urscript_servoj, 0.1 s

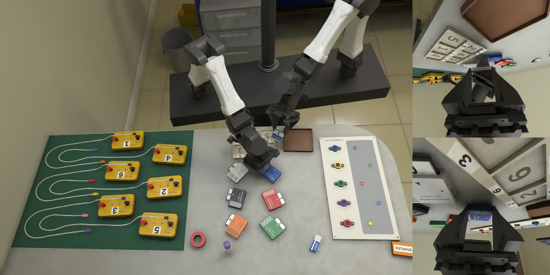R joints 27 22 121 5 79 -9, 408 -94 816, 37 41 -84, -64 76 9, 49. L joints 55 5 129 1 101 8, 309 -13 889, 54 -45 -71, 67 74 4, 42. Camera 959 -162 1946, -53 -10 -84, 6 99 -15
servoj([0.4660, 0.3836, 2.1129, 0.0945, 1.3715, -0.1512]) # right
rq_move(88) # right
servoj([0.9614, 0.0957, 2.2551, 0.0214, 1.7566, 0.1389]) # left
rq_move(113) # left

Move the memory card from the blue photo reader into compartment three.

servoj([0.5076, 0.3818, 2.1171, 0.0887, 1.4562, -0.1531]) # right
rq_move(37) # right
servoj([1.0531, 0.0859, 2.2459, 0.0920, 1.8435, 0.2527]) # left
rq_move(147) # left
